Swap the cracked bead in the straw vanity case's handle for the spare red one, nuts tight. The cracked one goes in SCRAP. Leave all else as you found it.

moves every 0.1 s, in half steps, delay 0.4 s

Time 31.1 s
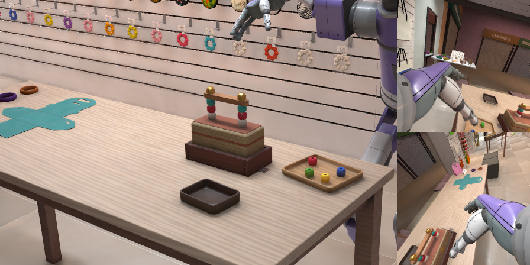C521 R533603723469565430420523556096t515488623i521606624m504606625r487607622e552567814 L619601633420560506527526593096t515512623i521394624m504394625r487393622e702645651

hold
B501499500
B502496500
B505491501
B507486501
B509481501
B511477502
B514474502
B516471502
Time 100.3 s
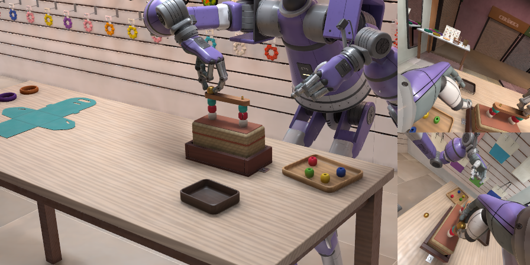C521 R502629676500600500579500438023t515529623i524566625m506567624r490542557e468600758 L556623641422557525530500595022t515479625i515427625m506456574r490460566e637656680

R503500501499604498500r500500502
R502498499499608498500t500499500e531448467
R501500497500612500500r500500501
R503498496500612500500
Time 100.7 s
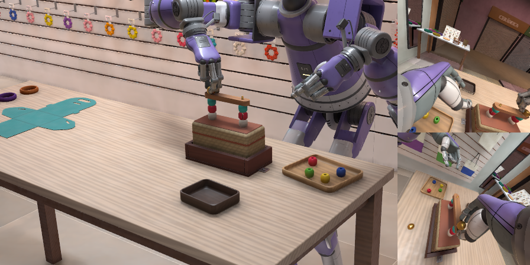C521 R502629676499600501519501402028t515526624i524568625m506569625r490540564e466591766 L555624641422557525530500595022t515479625i515427625m506456574r490460566e637657680

R501500497500614500500t500503500i500495500m500496500e565466423
R502500499500614500500t500509500i500490500m500490500
R502500499501596502500t500502500i500499500m500499500
R503502501503554501500i500499500m500499500
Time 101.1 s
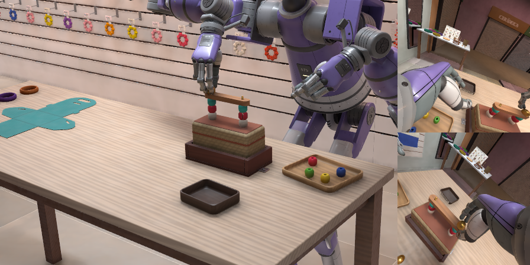C521 R503629676500600500444500417029t515525624i524569625m506569625r490540566e474581757 L556623641422557525530500595022t515479625i515427625m506456574r490460566e637657680

R503502501502510499500t500503501
R501500502502470499500t500504500i500499500m500499500e483496520
R499500503502438499500t500505500
R499500503500412500500t500504499i500497499m500498499
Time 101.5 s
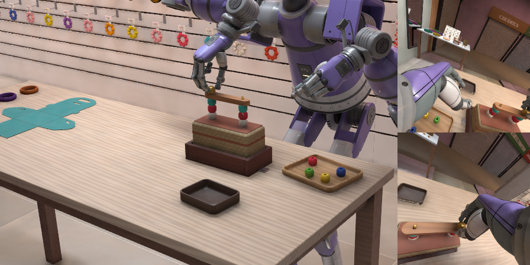C521 R503628676500600499404500471018t515530624i524563626m506564626r490540566e484578746 L556623641422557525530500595022t515479625i515427625m506456574r490460566e637657680

R498502501499396498500t501509497i499493498m500495498r500500498e438520573
R498502501499386498500t501514495i499491497m500492497r500500497
R500500500500388500500t501515495r500500497
R500500500500394500500r500500497
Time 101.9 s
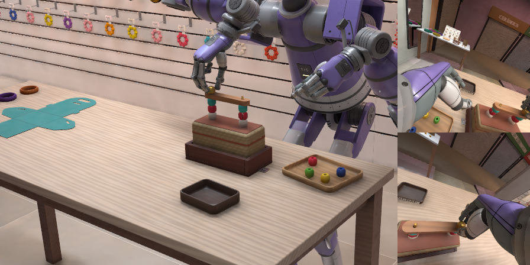C521 R503629676500600500413500450018t515532625i524564626m506564625r490540566e478579752 L556623641422557525530500595022t515479625i515427625m506456574r490460566e637657680

R500502500501394497500t501513496i498492498r500500497
R498502501501398497500r500500497e485546510
R499502498500398500500t502513496m499493497r500500497
R499502498500396500500e509558460
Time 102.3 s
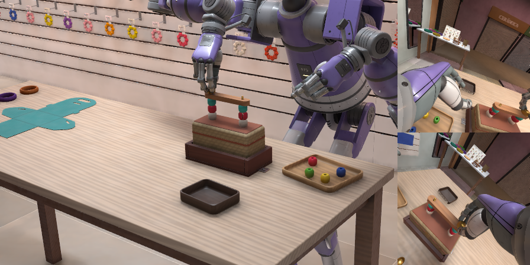C521 R503629676499600501477500403014t515534624i524562625m507563625r490540563e467587765 L555623641422557525530500595022t515479625i515427625m506456574r490460566e637657680

R500502500499398498500t502509497i499495498m500495498r500500498
R500504500499428498500t500504499i500498500m501499500r500500501
R502504499500468500500t499500500i500501500m501501500
R501502502503514501500t499500500i500502500m500502500
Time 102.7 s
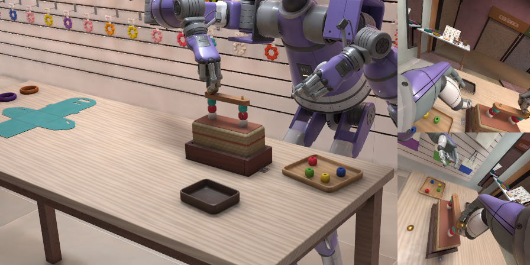C521 R502628676499600501550501413013t515534624i523561625m506562625r490540559e466598762 L556623641422557525530500595022t515479625i515427625m506456574r490460566e637657680

R501502502503550501500t500499500i500503500m500503500
R501502502501576502500t500499499i500503500m500503500e480474546
R501502502500594500500t501495500i500505500m500506501r500500501
R503500501500602500500t501494500r500500503
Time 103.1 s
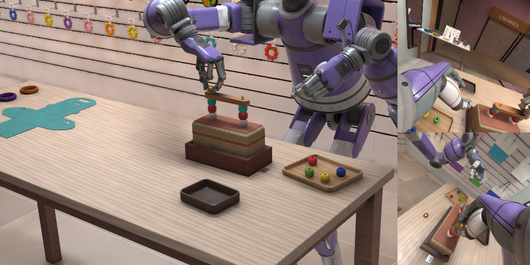C521 R502628676500600500580499440016t515532624i524562625m507563625r490540559e468601758 L556623641422557525530500595022t515479625i515427625m506456574r490460566e637657680

R502500499500602500500m500503500r500500505
R504498498500604500500m500499500e516452488
R502500499500610500500m500499500r500500503
R501498497500614500500e542454446
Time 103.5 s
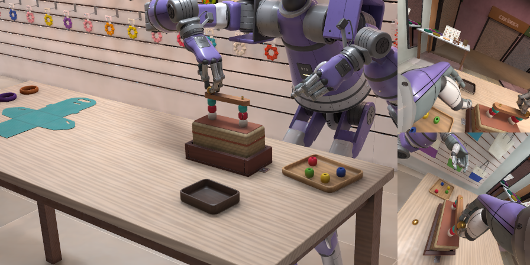C521 R502629676500600501534501406025t515528624i524567625m507568625r490540560e465595766 L556623641422557525530500595022t515479625i515427625m506456574r490460566e637657680

R501498497498612501500r500500501
R501500497500612500500t500505500i500495500m500494500e564464426
R502500499500610500500t500510500i500490500m500489500
R502498499501590502500t500504499i500498499m500498499e563474442
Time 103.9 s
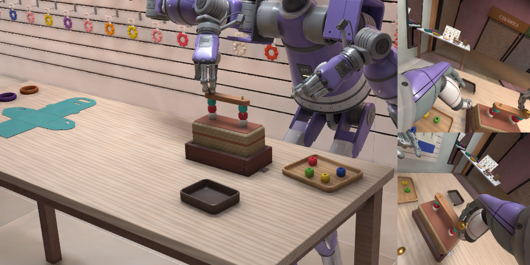C521 R503629676500600501458501409029t515525624i524569625m507569625r490540565e471585759 L556623641422557525530500595022t515479625i515427625m506456574r490460566e637657680

R503500501503548501500t501508498i499497499m499497498r500500498
R501500502502502499500t501512496i499495498m499495497r500500497e507486501
R501500502502464499500t501512496i499493498r500500497e481492525
R501502502500432500500t501511497i499493498m500493498r500500497
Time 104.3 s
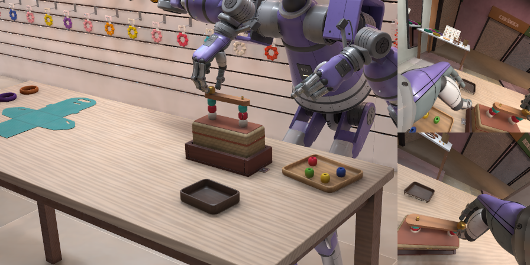C521 R503629676500600499405500467017t515531624i524563626m507563626r490540566e484579745 L556623641422557525530500595022t515479625i515427625m506456574r490460566e637657680

R499502503500406500500i499492498r500500497
R499502503502390499500t500510497r500500497
R498502501502386499500r500501497
R500502500499390498500r500501497
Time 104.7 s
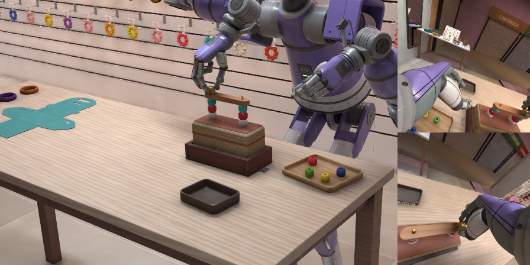C521 R503629676500600500407500462014t516534623i524563625m506563624r490540563e481578749 L556623641422557525530500595022t515479625i515427625m506456574r490460566e637657680

R501502502499388498500
R498502501499392498500e476544528
R498502501501392497500i499494498r500501499
R499502498501394497500
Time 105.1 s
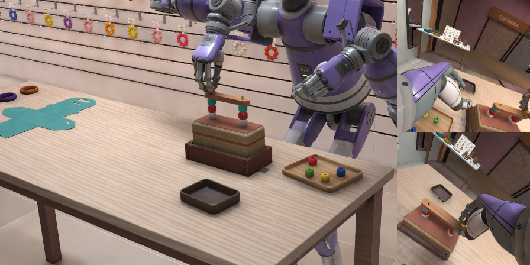C521 R503628676499600501461501408014t516534623i524562625m506562625r490541559e469586763 L556623641422557525530500595022t515479625i515427625m506456574r490460566e637657680

R499504498499394498500
R500502500499406498500t500507498i499496499m500497499
R500502500500440500500t500502500i500499500m500499500
R502502499502476499500t500499500i500501500m500501500
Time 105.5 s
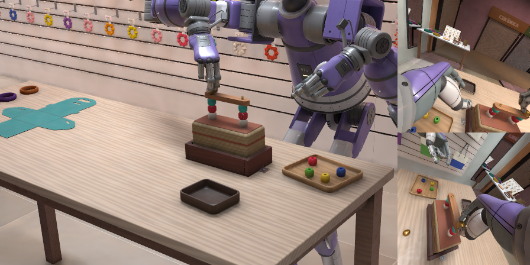C521 R502628676499600501539501408013t515534623i524562625m506562625r490542557e466596764 L556623641422557525530500595022t515479625i515427625m506456574r490460566e637657680

Ri500502500m500502500
Rt500499500i500503500m500503500
R500502500t500498500i500503500m500503500
Rt500497500i500504500m500504500
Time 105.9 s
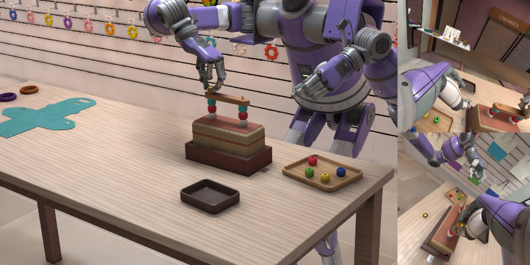C521 R502628676500600500581500442015t516532624i524562625m506562625r490542556e469600757 L555624641422557525530500595022t515479625i515427625m506456574r490460566e637657680

Rt500497500
R500500500500508500500r500499501
R500500500500532500500t500498500r500499505e488486521
R500500500500558500500t500498500i500501500m500501500r500499505
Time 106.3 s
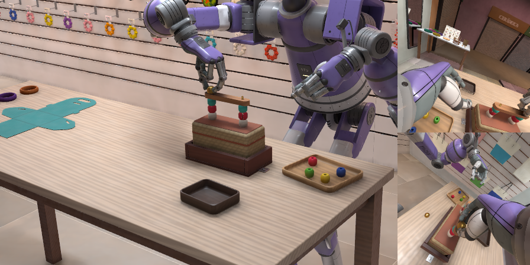C521 R502629676500600500582500442021t515530624i524565625m506565625r490542556e469601756 L556623641422557525530500595022t515479625i515427625m506456574r490460566e637657680

R499500503500582500500t500498501r500499506
R501498502498596501500t500498501r500499505
R503498501498602501500
R502500499500602500500t500499500e511446504
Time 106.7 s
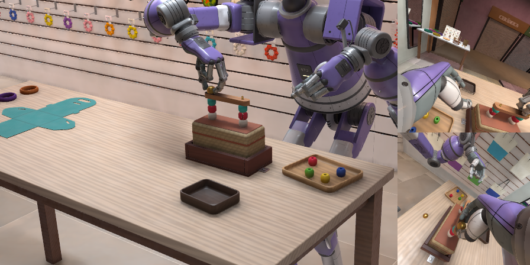C521 R502629676500600501572501430026t515527624i524567625m506568625r490541560e467598761 L555624641422557525530500595022t515479625i515427625m506456574r490460566e637657679

R502500499500608500500
R502500499499612498500
R504500498499612498500e549454440
R501500497500612500500t500502500m500499500
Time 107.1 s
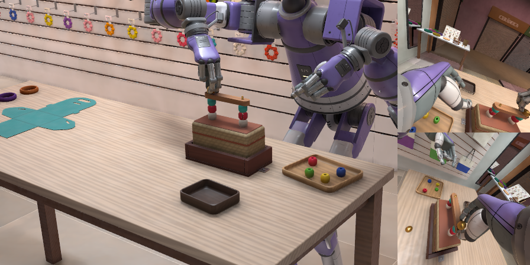C521 R502629676499600500511500401029t515525625i524568625m506569625r490540565e466589766 L556623641422557525530500595022t515479625i515427625m506456574r490460566e637657680

R501500497501612502500t500508500i500494500m500494500
R502500499503608501500t500508500i500492501m500492501e570482425
R502500499503578501500t500505499i500499500m500499500
R503500501500536500500t501509497i499497498m500497498r500501498
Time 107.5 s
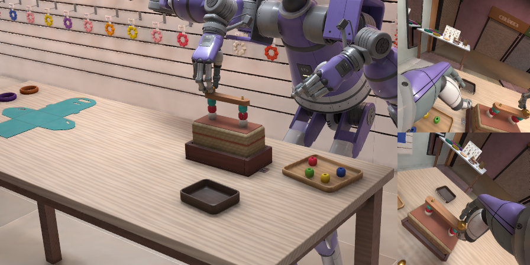C521 R503629676501600500435500424029t515525624i524568625m506569625r490540565e476580755 L555623641422557525530500595022t515479625i515427625m506456574r490460566e637657680

R501502502500490500500t502514495i499495497m500494496r500500497
R498500501500454500500t502512496i499493498m500493497r500500497
R498500501502422499500r500500497
R501500502502400499500r500500497e440516568
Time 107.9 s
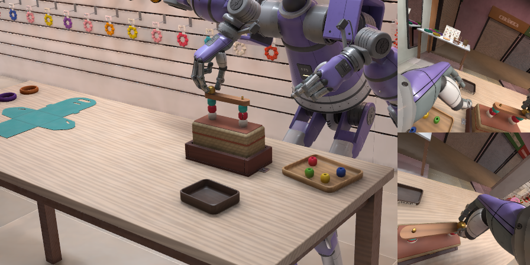C521 R503629676500600500402500478018t514531624i524564625m506564625r490540565e486577744 L556624641422557525530500595022t515479625i515427625m506456574r490460566e637657680

R501500502500390500500t500511497r500500497
R501500502499388498500r500501497e443538570
R500500500499392498500
R500500500500396500500
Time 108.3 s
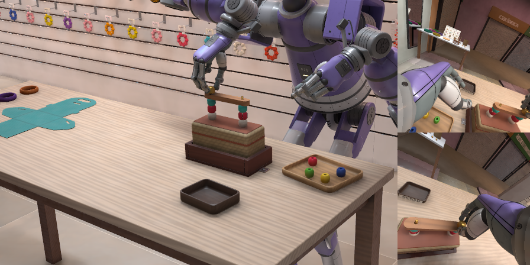C521 R503629676500600501419501441015t516534623i524564625m506563624r490540561e476580754 L556623641422557525530500595022t515479625i515427625m506456574r490460566e637657680

R500500500500396500500r500501498e479542521
R499500498499396498500
R499500498497396499500e501564470
R499502498498394501500
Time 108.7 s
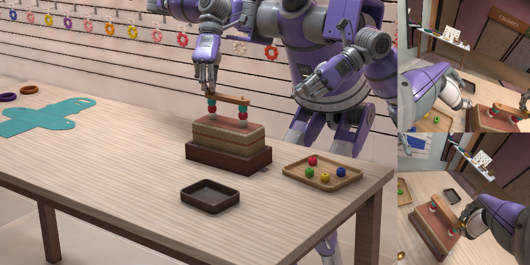C521 R503629676500600501477501403015t515534623i524563625m506563624r490541558e468586764 L555623641422557525530500595022t515479625i515427625m506456574r490460566e637657680

R500502500500410500500t501507498i499497499m500497499
R502502499500446500500t500501500i499500500m500499500
R503502501500492500500t500499500i500501500m500501500
R503502501501532502500t500499500i501502500m500503500
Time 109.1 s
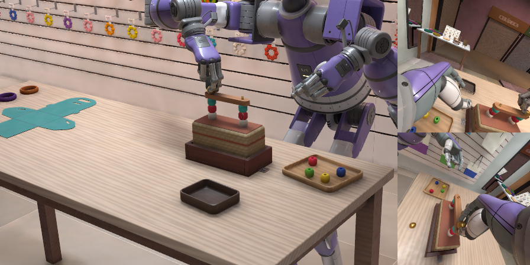C521 R502629676500600500558500419015t514533624i524562624m506563624r490542556e467600761 L555623641422557525530500595022t515479625i515427625m506456574r490460566e637657680

R501502502501564502500t500499499i501503500m500503500
R501500502501586502500t500499499i500504500m500503500e481462547
R501500502501598502500t500498500i500502500
R503498501500604500500t500497500r500499502
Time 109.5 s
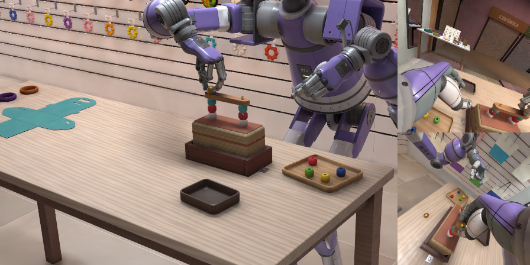C521 R502629676501600500578499437018t514531624i523563625m506563624r490542556e468601759 L555623641422557525530500595022t515479625i515427625m506456574r490460566e637657680

R502500499499604498500t501496501i500501501m500502501r500499505
R502500499500608500500r500498506
R502500499500612500500i500502501r500499506
R501498497498612501500t500499500i500501500r500500504e549456438
